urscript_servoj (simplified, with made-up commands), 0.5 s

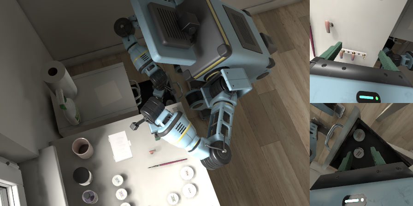R joints 122 5 -109 113 -108 70 -29, 353 54 429, -10 10 -99, 64 77 2, 55. L joints 164 61 -86 111 114 -111 55, 491 315 801, 0 0 -100, 0 -100 0, 110. Torso joints 78. Camera 601 707 2152, -10 -34 -94, -95 31 -1
right: servoj([2.1335, 0.0889, -1.9012, 1.9735, -1.8843, 1.2215, -0.4994])
right: rq_move(128)
left: servoj([2.8579, 1.0701, -1.5011, 1.9395, 1.9821, -1.9328, 0.9549])
left: rq_move(0)
set_torso([0.078])

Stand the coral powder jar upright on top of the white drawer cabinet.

right: servoj([2.0831, 0.0712, -1.9267, 1.9072, -1.8752, 1.1710, -0.6319])
